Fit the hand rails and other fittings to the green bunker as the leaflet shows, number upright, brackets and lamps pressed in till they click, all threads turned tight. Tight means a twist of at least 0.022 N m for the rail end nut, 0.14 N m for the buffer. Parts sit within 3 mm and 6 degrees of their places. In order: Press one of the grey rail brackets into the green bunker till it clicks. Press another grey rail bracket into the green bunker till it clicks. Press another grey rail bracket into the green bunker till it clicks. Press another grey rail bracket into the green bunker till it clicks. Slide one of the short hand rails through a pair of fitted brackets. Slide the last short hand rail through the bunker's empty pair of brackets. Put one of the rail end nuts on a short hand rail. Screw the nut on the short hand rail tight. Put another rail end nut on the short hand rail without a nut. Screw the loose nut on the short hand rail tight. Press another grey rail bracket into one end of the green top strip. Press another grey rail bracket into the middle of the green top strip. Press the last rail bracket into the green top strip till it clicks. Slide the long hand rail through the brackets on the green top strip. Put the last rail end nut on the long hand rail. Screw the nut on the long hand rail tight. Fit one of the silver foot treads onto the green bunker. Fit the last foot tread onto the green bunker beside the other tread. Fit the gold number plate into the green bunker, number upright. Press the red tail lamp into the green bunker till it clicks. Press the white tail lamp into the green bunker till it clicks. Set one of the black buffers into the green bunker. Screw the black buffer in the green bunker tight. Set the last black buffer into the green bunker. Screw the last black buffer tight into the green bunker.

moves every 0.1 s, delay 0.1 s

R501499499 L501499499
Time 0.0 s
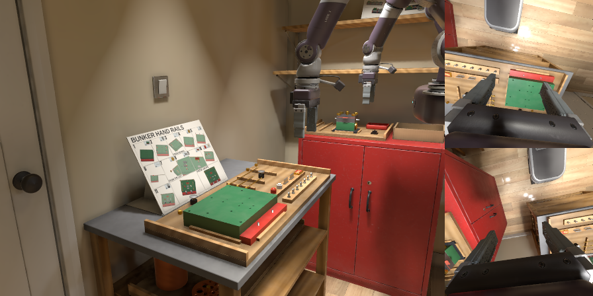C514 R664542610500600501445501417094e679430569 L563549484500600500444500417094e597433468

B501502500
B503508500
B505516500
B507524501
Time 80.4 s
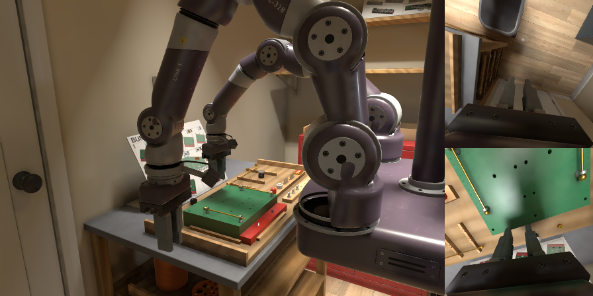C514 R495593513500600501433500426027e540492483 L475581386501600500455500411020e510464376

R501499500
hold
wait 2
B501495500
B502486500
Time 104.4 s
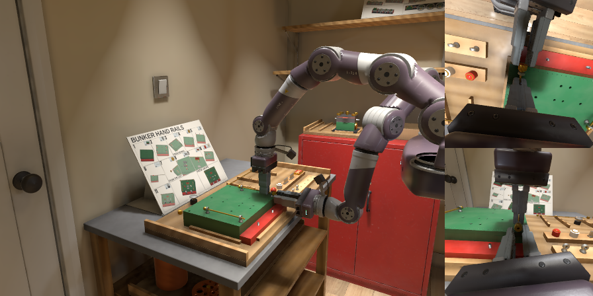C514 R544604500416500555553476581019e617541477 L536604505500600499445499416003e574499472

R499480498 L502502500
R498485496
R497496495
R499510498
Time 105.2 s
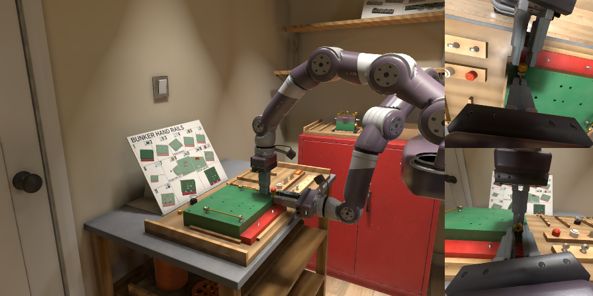C514 R544604500416500555553476581019e617541477 L536604505500600499445499416003e573499472

R500481499
R500490499
R500502500
R501505500500500501481
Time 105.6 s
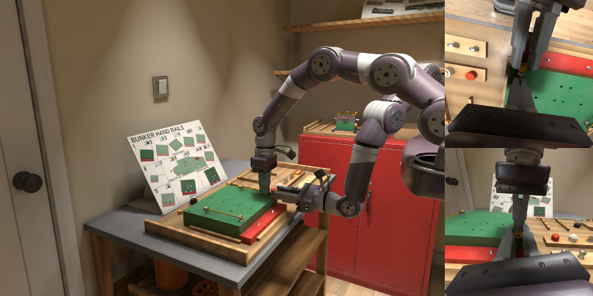C514 R543600499416500554553476582019e617537477 L536604505500600500445500416003e574499472

hold
R502500500500500500500
hold
R501500500494500504500
R501500500484500511500
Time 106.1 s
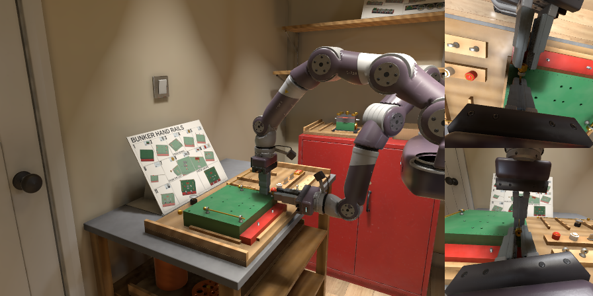C514 R543601499416499554553476582014e617539477 L536604505500600500445500416003e574499472

R501500500482500512510
R501499500490500507508
hold
hold
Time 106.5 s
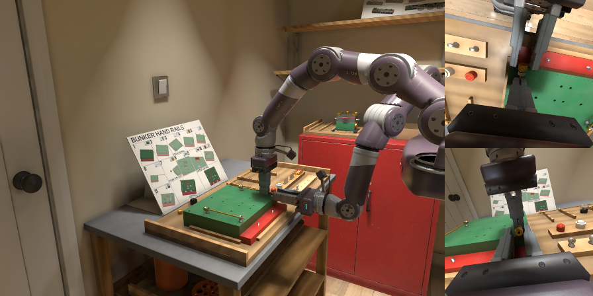C514 R543601499416499554554500584022e617539478 L536604505500600499445499416003e573499472

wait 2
R502499500 L502499500
R503499499 L502497500500500500517
R505499498
R507499496500500499506 L502497500
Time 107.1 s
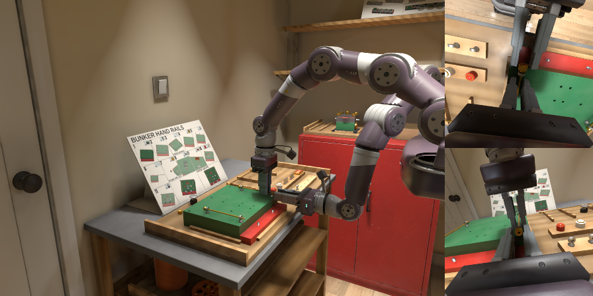C514 R544601499416499554554500584022e618539477 L536604505500600499445500416020e574499472

R506498497503498496500 L501493500
R504496498508497491500 L502487498500499500500
R504494499516494484500 L506482487500496500500
R505492498523490477500 L510479473500493500500
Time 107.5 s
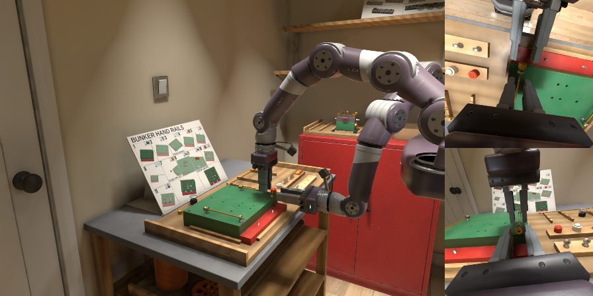C514 R545601498415502553552492585028e618536477 L536601505500600500446500416020e574496471

R506490498526488474500 L513480461500492500500
R505490499528487473500 L517483454500491499500
R505490501529485474500 L518485451500490499500
R505490502529483475500 L517485450499489500500
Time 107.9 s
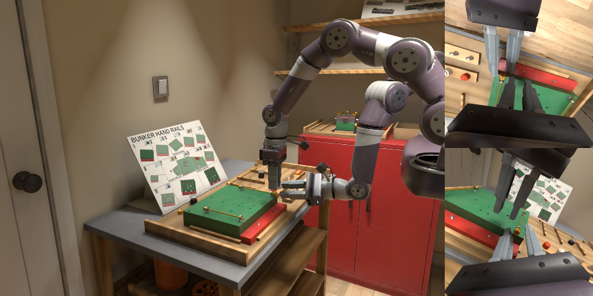C514 R547597497410518539521438576028e618523480 L542592487500600501457501410020e578484461

R506490504529482476500 L517485451499489500500
R506490506529481477500 L517485451499490500500
R507490507529480478500 L517485450499490499500
R508490509529479479500 L517486451499490499500
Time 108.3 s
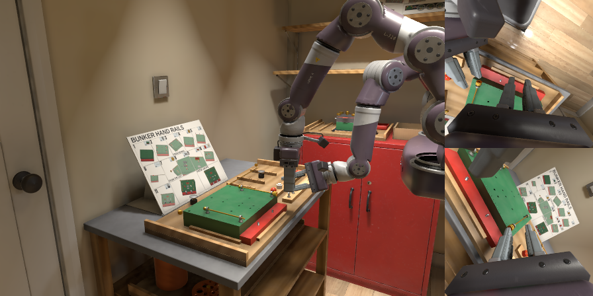C514 R550593499410534526478411540028e619508487 L550586466500600501472501404020e584473449

R508490513528477479500 L516487457499491500500
R509490517527476479500 L514489465499493500500
R512490524526476478500 L510492475499495499500
R515491531524476477500 L506495485499497499500
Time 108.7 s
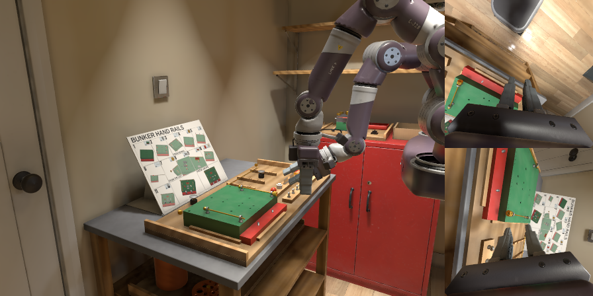C514 R553589505416553514446417488028e622495497 L556581450500600501483501401020e591466438

R518492541518479473500 L504498493
R521493549511486470500 L502499498
R522496554501498468500
R522499557495509468500
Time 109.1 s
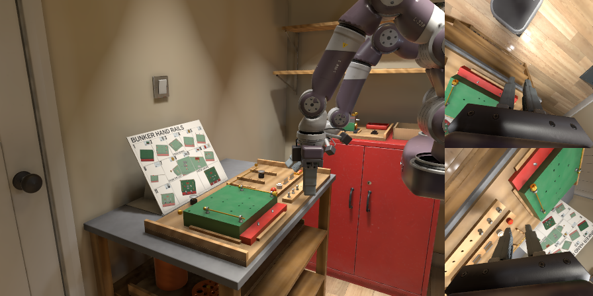C514 R560586524440579510427450454028e628481511 L557581447501600500485500401020e592465435

R523501557492515470500
R522504557490516472500e485508536 Le501500500
R522507556489516474500
R520509554490513477500
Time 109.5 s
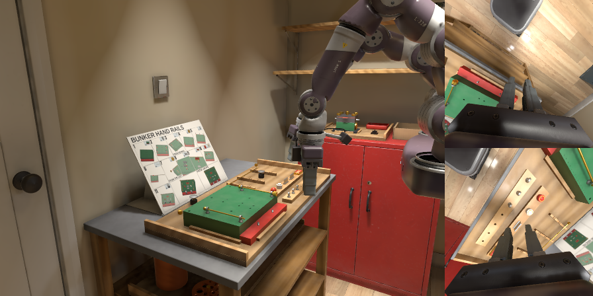C514 R569587548482598507405484474028e625480524 L556581447501600500485500401020e592465435

R516509544494499486500
R513508533498484495500
R511507527501478500500
R509506524501479500500
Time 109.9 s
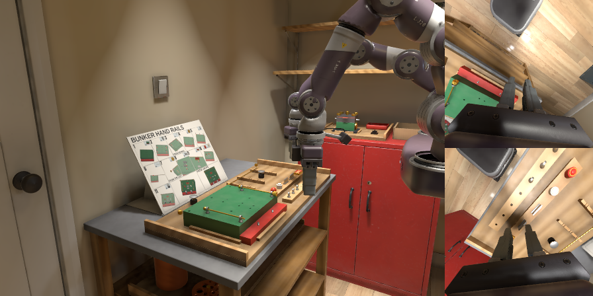C514 R576591567500600500406499466028e621489538 L557581447501600500485500401020e592465435

R506505518501484500500
R504504512500489500500
R502502506
hold
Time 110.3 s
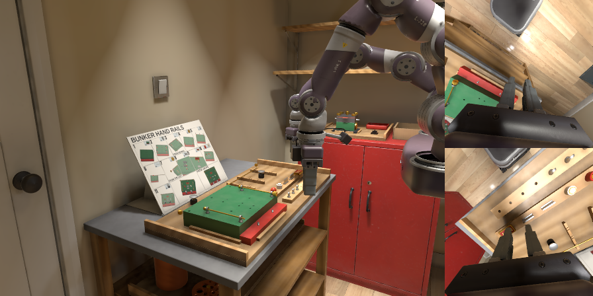C514 R578593574500600500415500447028e622492543 L557581447501600500485500401020e592465435

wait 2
R501499499
hold
R501499499
hold
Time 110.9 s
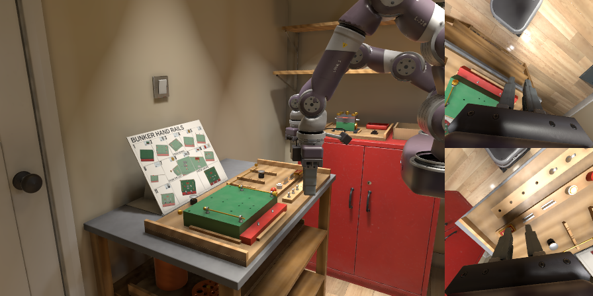C514 R578593574500600500415500447028e622493543 L557581447501600500485500401020e592465435

hold
B503498500
B512494500
B524488500
R499502503500500500500 B536481499
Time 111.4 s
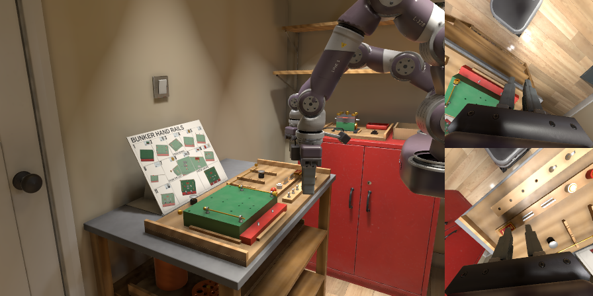C514 R576593576499600501415500447028e621493545 L555580449500600501485501401020e591465437

B545476499
B551473499
B554472499
B553472499
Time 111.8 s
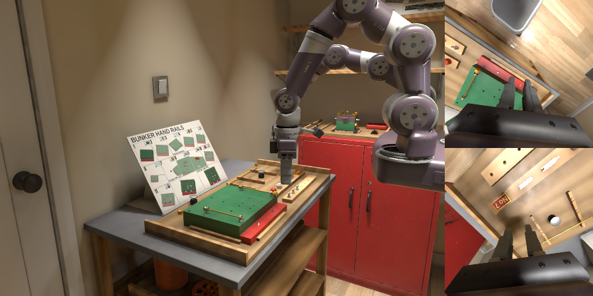C514 R565594597500600500415500447028e611493563 L544581471501600500485500401020e581465456

B549475499
B541479499
B531483499
B520489499
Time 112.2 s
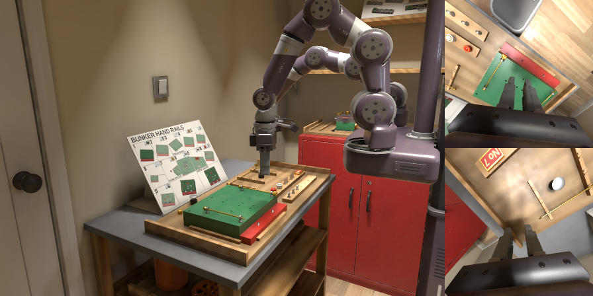C514 R555594616500600500415500447028e600492584 L533581489501600500485500401020e570464476

hold
hold
hold
hold
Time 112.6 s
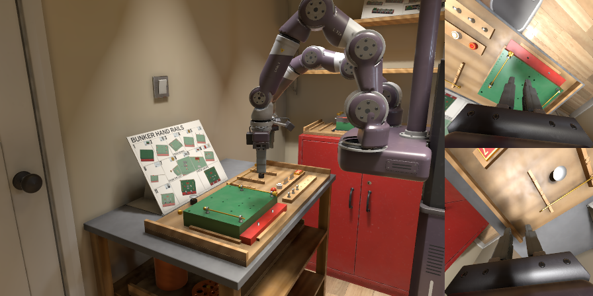C514 R553593620500600501415500447028e598492589 L531580493501600500484500401020e567464482

R499501502
hold
hold
hold
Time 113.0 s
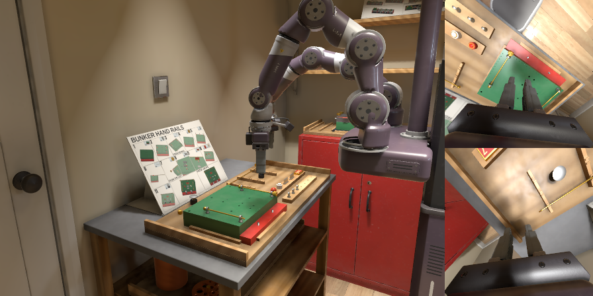C514 R553594621500600500415500447028e597492589 L531581494501600500484500401020e567465482

R501499499
R496505502501500501500
R490513507502500501500
R481525512504500502500
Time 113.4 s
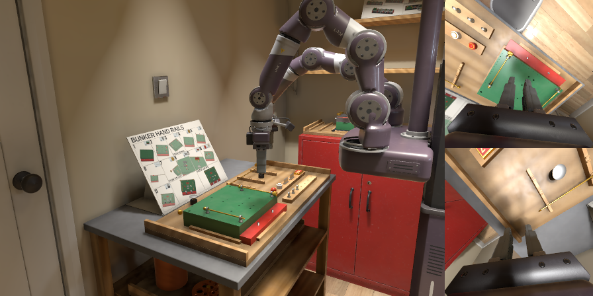C514 R552595621499600501415500447028e597493589 L531581493501600500484500401020e567465482

R475533516506499504500
R478530513505499504500
R486522508504500503500
R494512504
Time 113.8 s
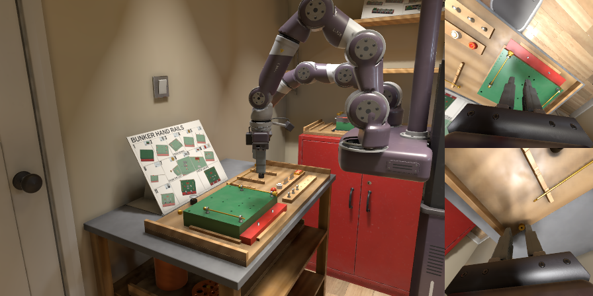C514 R542608627495600507415500447028e591507592 L531581494501600500484500401020e567465482

R498505501
R500501500
hold
hold
hold
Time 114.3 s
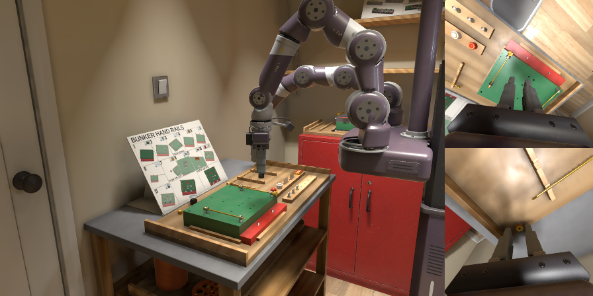C514 R541610627494599509415500447028e590511592 L531581494501600500484500401020e567465482

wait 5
R500503499
R499508499
R499510500
R500510501
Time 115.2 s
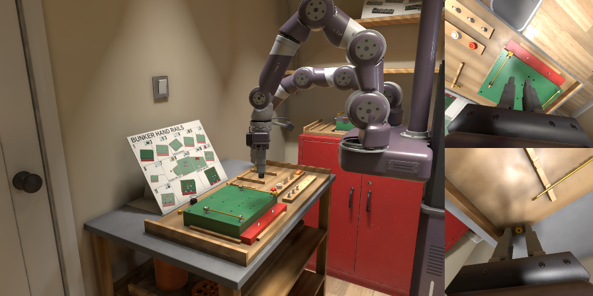C514 R540613627494599509415500447028e589512592 L531581494501600500484500401020e567465482

R501506501
R501503500500499500472
hold
hold
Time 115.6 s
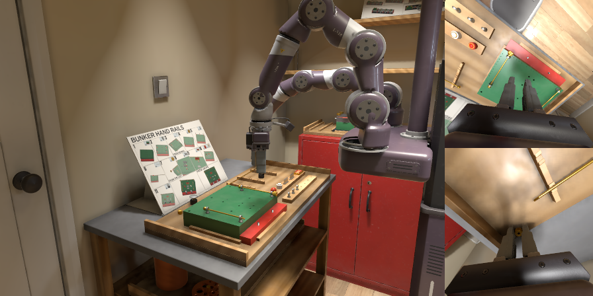C514 R540615628494599509416500446015e589515592 L531581494501600500484500401020e567465482

hold
R501498499500501500500
R502491495500502500500
R503484488500505500500
R506479471499512500500
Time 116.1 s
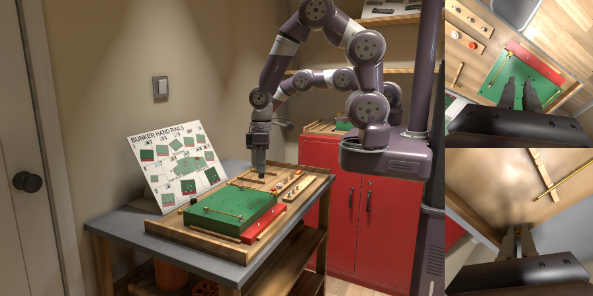C514 R540615627494599509415500447014e589514592 L531581494501600500484500401020e567465482

R508478454497519500500
R509479445497522499500
R510480443497522499500
R510481444496522500500
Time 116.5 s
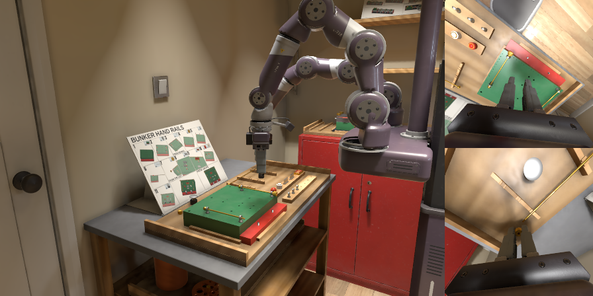C514 R543607613495600508406498466014e590500582 L531581494501600500484500401020e567465482

R510482444496523500500
R510482444496523499500
R510482445496522499500
R509483449497520499500
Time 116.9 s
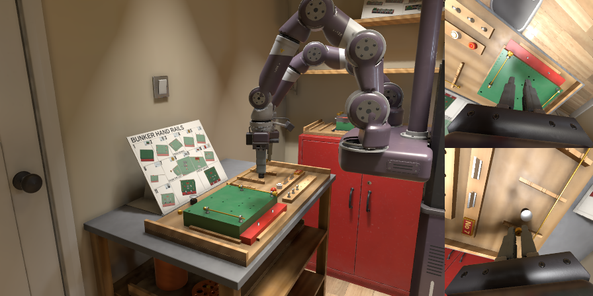C514 R548598586498600504400498503014e592488569 L531581494501600500484500401020e567465482

R508485456497517499500
R506489469497513500500
R504493481498508500500
R502497491
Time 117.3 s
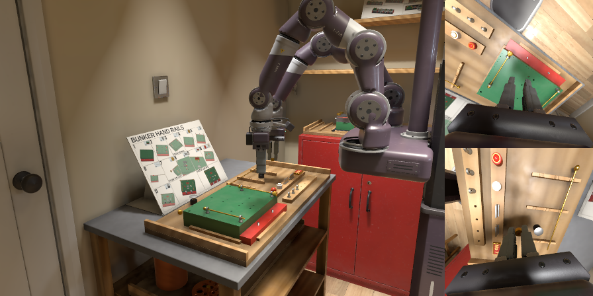C514 R551592567499600501404498528014e596481560 L531581493501600500484500401020e567465482

hold
R501499500500501500500
hold
R502499500500500500500
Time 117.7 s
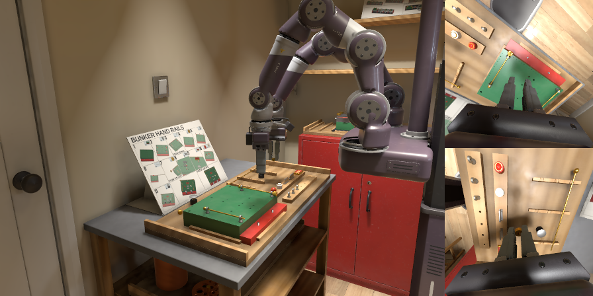C514 R552591565499600500405499531014e596481558 L531581494501600500484500401020e567465482

hold
B497505500
B492513500
B486522500
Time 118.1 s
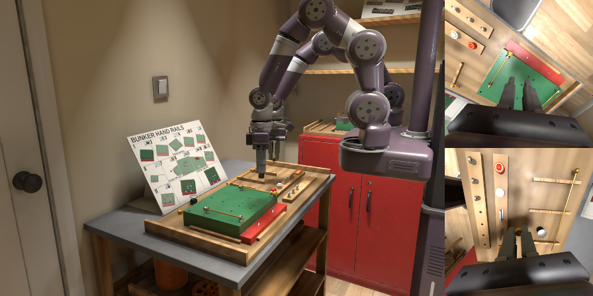C514 R552591564499600500405499531014e596480558 L531581493501600500484500401020e567465481

R500498495 B481530500
B476538500
B472545499
B468550499
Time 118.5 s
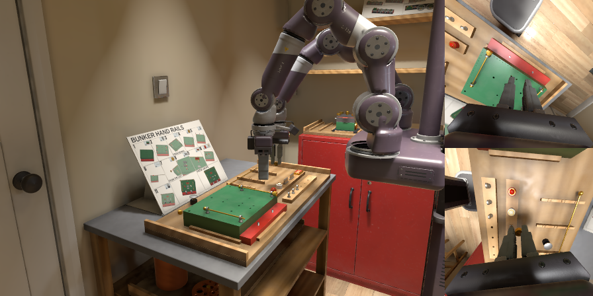C514 R551591547499600500405499531014e596480543 L531581475501600500484500401020e567464466

B466553500
B464556500
B464557500
B464556500
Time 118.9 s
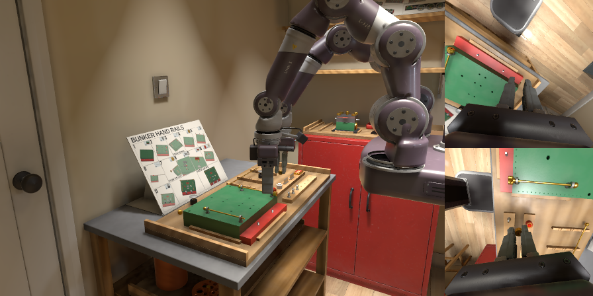C514 R551591519499600500405499532014e595480516 L530581448501600500484500401020e566465439

B466554500
B468551499
B471546499
B475539500
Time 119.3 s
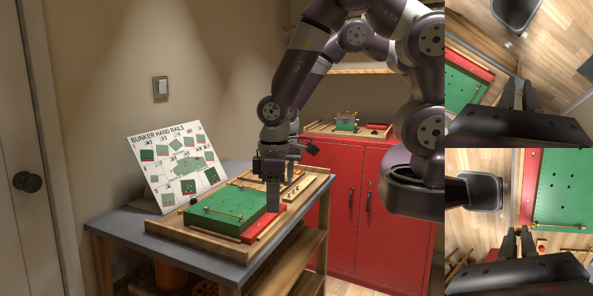C514 R550591492499600501405499532014e594481488 L529581420501600500484500401020e565465412

B480532500
B485524500
B491515500
hold
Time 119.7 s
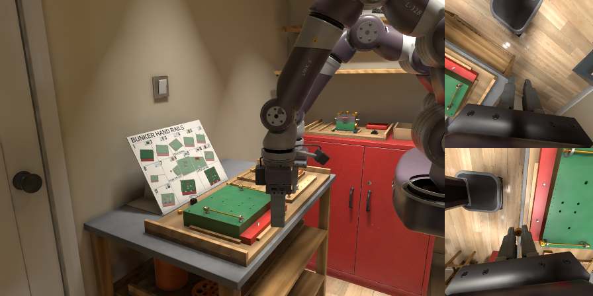C514 R550591477499600501405499532014e594481471 L529581406501600500484501401020e565465395

hold
hold
hold
hold
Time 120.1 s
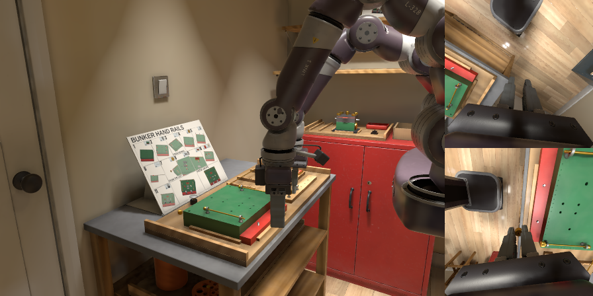C514 R550591477499600500405499532014e594481470 L529581405501600500484500401020e565465393

hold
hold
hold
hold
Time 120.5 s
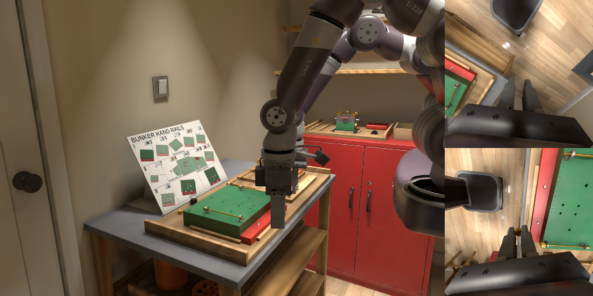C514 R550591476499600500405499532014e594481469 L529581404501600500484500401020e565465393

R499499498500503500500 L499501507500501500500
R497498495500507500500 L496503514500503500500
R494497491500513500500 L491506527500506500500
R490496486500516503500 L487509539500508500500
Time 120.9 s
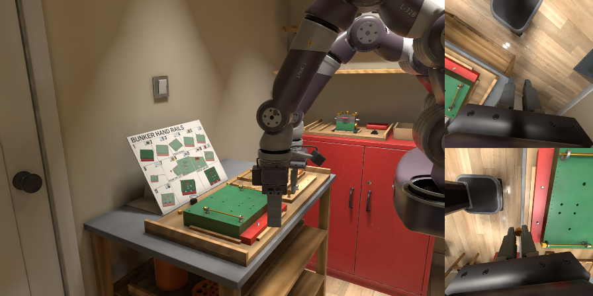C514 R549591475499600500407499536014e594481469 L528582408501600500482500402020e563466395

R481495477500507516500 L484511546500510501500
R473495468502496529500 L483512548501511501500
R472496466502492536500 L484512549501511501500
R473499468501492538500 L484512549501510501500
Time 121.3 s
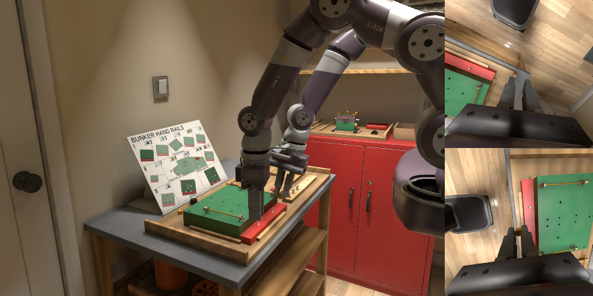C514 R539589463471596501414474544014e596479463 L519587428501600499467500406020e556473406

R474504474501497538500 L483512550501510500500
R475508476500504537500 L482512550501511500500
R479510483499514534500 L482513548501511501500
R483511489497522530500 L484512544501510501500
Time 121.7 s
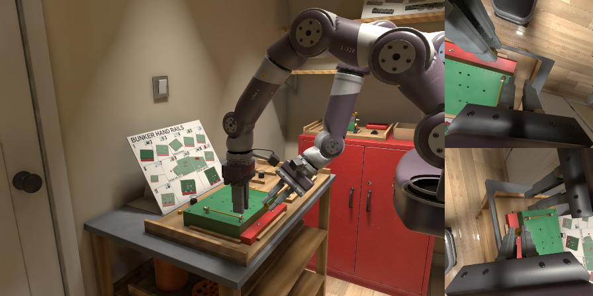C514 R529591453431572500435437543014e595486455 L512592447501600499454500411020e550484418

R488512495495527527500 L489510531501507501500
R492512499492528526500 L494508518501504501500
R494511501490528526500 L498505508
R494510503490527527500 L501503502
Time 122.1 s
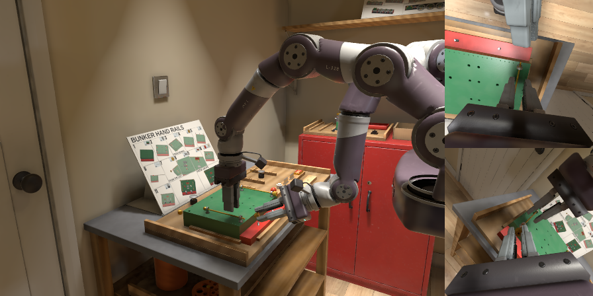C514 R522597450412537528491427568014e590506440 L506598461501600499445500417020e546494426

R494509504489525526500
R495507504489521525500
R498505504492515519500
R500503503495510513500
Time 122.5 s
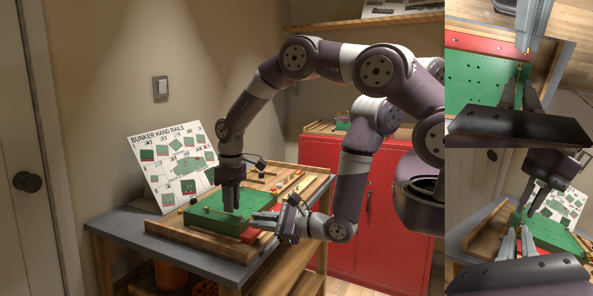C514 R519601451416513554539446574014e589527430 L506598461500600500445500417020e546495427

R501501502497505507500
hold
hold
hold
hold
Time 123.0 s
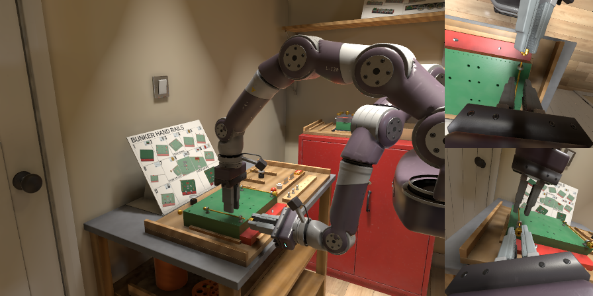C514 R519602452419508558548452573014e589534429 L506598461500600500445500417020e546495427

R501499501
hold
R501499501
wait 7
R500499501 L502503501
R499499502 L504508501
R498499504 L503511501
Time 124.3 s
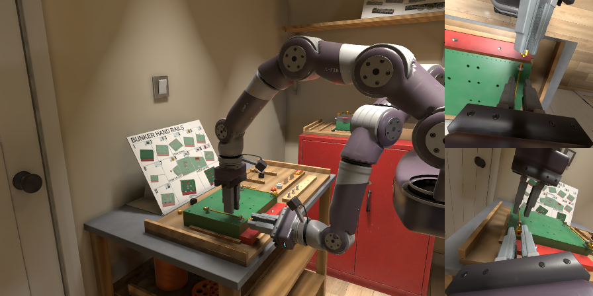C514 R518602452419508558548452573014e589534429 L507599461500600500445500417020e546496427

R498499504 L502511501
R499499504 L502508500
R499498503 L502503500
L501500500
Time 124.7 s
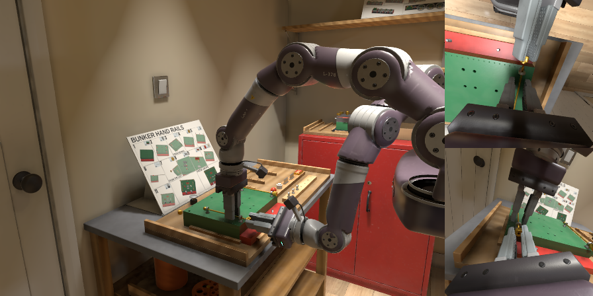C514 R517602454419508558548452573014e588534430 L507604462500600500445500417020e545499428

hold
hold
L501499500500500500480
hold
hold
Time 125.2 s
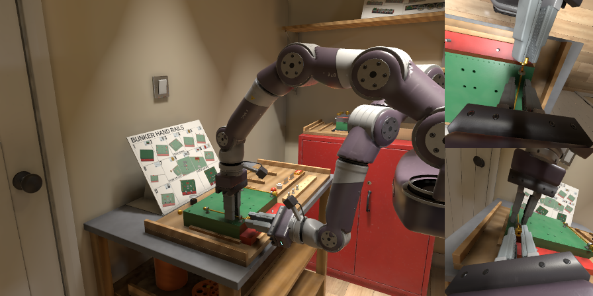C514 R517602454419508558548452573014e588534431 L507604462500600500445500417019e545499428

hold
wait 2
R500499501498499502500
R499499501495499503500
R499499502493500504500
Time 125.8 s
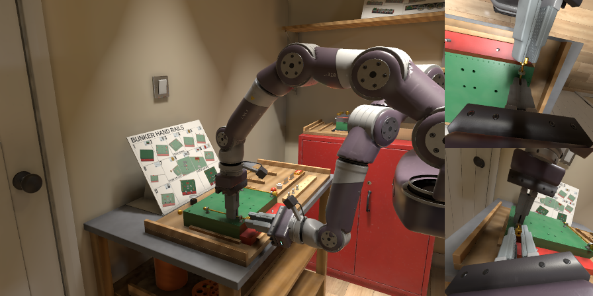C514 R516602454419508558548454574014e588534431 L507604462500600500445500417003e545499428

R499500502492500505500
R498500502492500506500
R498499503492500506500
R498499503493500505500
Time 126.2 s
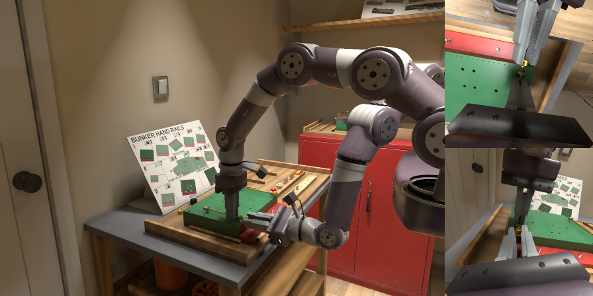C514 R515602454418509557551466579014e588534432 L507604462500600500445500417003e545499428

R498499503494500504500
R500500501496500503500
hold
hold
